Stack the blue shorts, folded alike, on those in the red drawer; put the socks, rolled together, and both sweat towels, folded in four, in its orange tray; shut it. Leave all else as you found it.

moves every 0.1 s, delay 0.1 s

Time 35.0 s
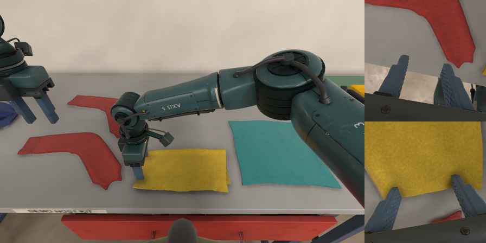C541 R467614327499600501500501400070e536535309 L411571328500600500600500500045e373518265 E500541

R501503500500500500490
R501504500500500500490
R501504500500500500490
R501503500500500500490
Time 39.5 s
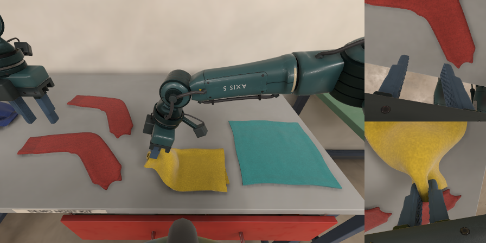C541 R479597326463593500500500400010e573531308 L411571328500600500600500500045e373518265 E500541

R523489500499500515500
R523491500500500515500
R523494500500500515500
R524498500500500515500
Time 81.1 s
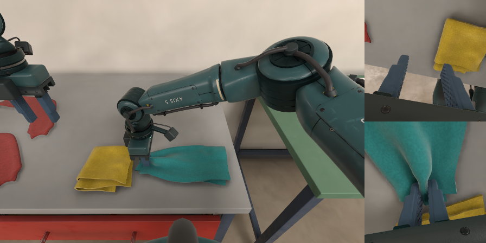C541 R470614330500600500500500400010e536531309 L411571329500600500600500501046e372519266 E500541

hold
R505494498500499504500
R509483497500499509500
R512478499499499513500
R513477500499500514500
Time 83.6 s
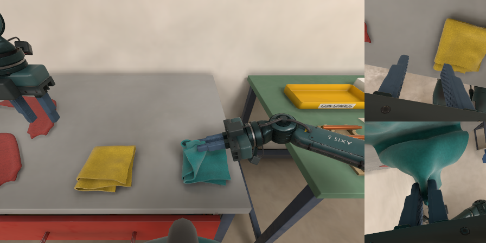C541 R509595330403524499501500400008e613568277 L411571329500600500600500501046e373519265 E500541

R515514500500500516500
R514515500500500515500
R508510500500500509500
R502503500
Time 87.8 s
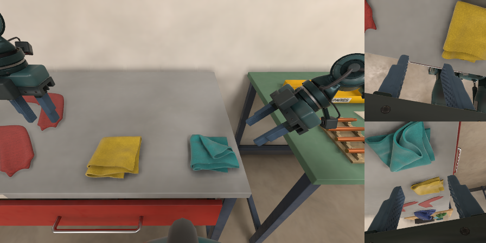C541 R541580329433574500500500400060e622546267 L411571329500600500600500500046e372519263 E500541

L500500500 B445516500
B441518500
R500499499 B439519501
B436519501
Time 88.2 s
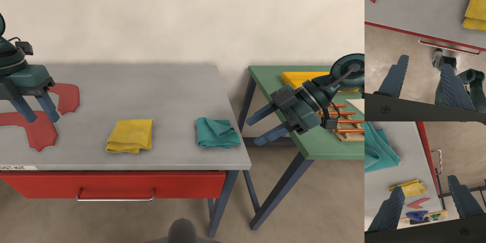C541 R541580329433574500500500400060e622546266 L411571329500600500600500500046e371519262 E500541

B434519500
B434519500
B437519501
B439519501
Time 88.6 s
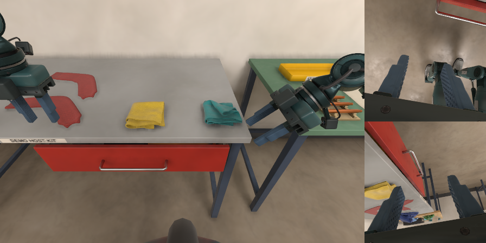C541 R541580329433574500500500400060e622546266 L411571329500600500600500500046e371519262 E500541

B442518500
B446516500
B451514500
B457513500
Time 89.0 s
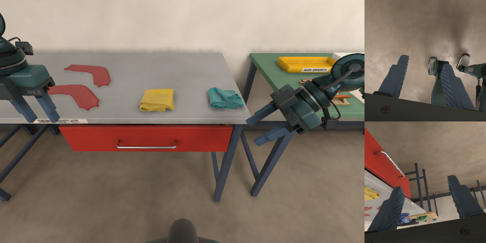C541 R541580329433574500500500400060e623546270 L411571329500600500600500500046e373519266 E500541

B464511500
B472508501
B481506501
B489504500
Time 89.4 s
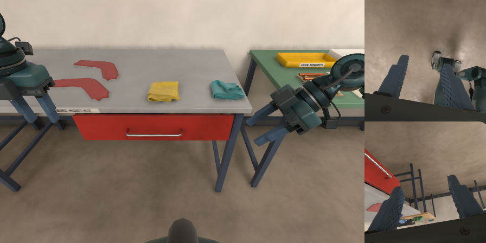C541 R541580329433574500500500400060e623546269 L411571329500600500600500500046e372519265 E500541

hold
hold
L510508503503507502493
L518515505507513504500
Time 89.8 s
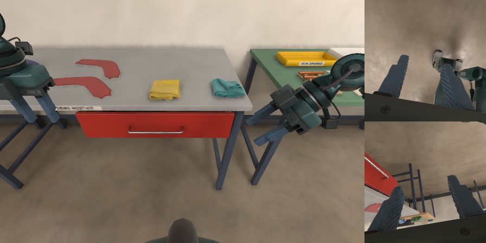C541 R541580329433574500500500400060e623546269 L411571329500600501600500499046e373519266 E500541

L521518506508516504500
L521518508508516504500
L521519510508515504500
L521519510508515504500
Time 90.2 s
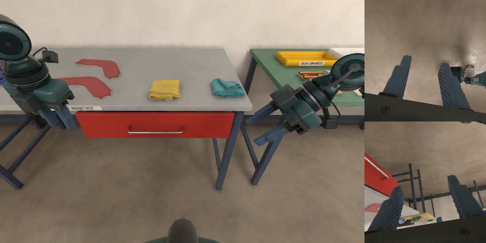C541 R541580329433574500500500400060e623546269 L421579333494599513597509476039e375520271 E500541

L520520511508516504500
L520520512508516504500e510499514
L520520513508516504500
L521519514508515504500
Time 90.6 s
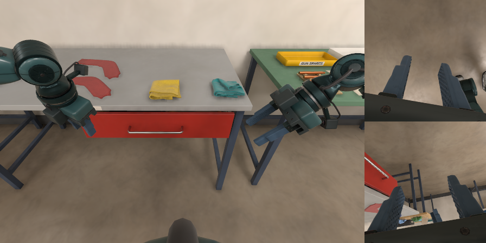C541 R541580329433574500500500400060e623546269 L430588338492596527587519455039e379520277 E500541

L520520514508515504500
L520521515508516504500
L520521515508516504500
L519521515508515504500
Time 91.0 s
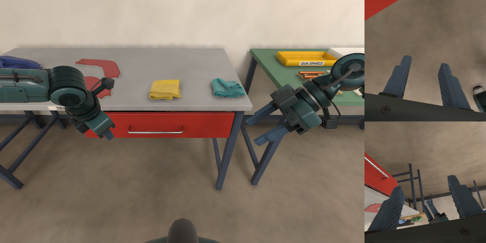C541 R541580329433574500500500400060e623546269 L439597345494592540572531439039e384523285 E500541

L519521516508515504500
L520521517508515504500
L520521517508515505500e517509517
L519522518508514507500e519511518
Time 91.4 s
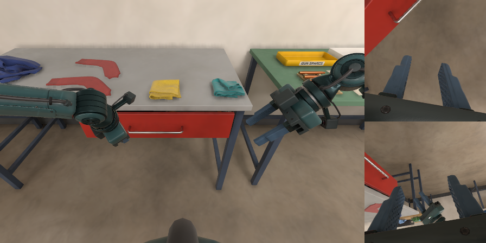C541 R541580329433574500500500400060e623546269 L447607352498586551554544428039e391528292 E500541

L520523520509512508500e522516519
L522525522509512509500e523526519
L522525524509512510500
L521525526510511509500
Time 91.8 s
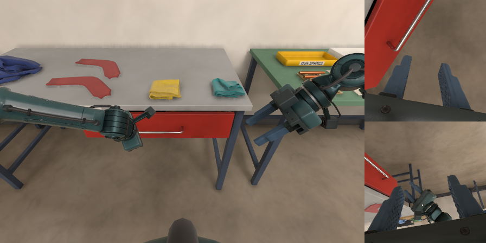C541 R541580329433574500500500400060e623546269 L456618362498579562532559426039e402537301 E500541

L519526527510512509500
L516525527510512510500
L511522526509510509500e520527506
L507520525508509508500e514528502
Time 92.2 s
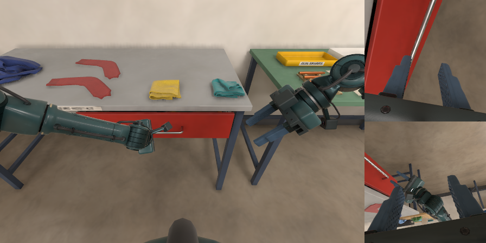C541 R541580329433574500500500400060e623546269 L464629374499569573509573432039e413549306 E500541

L502519524505505505500e514522502
L500519523
L499517522501500500500
L499514519
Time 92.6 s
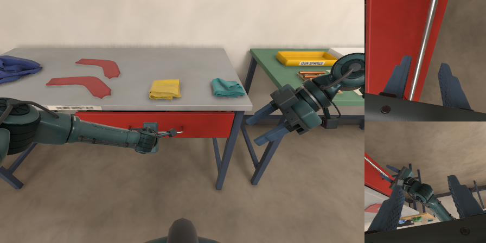C541 R541580329433574500500500400060e623546269 L465637384499564577500577436039e420557307 E500541

L500508511
L500503504
hold
hold
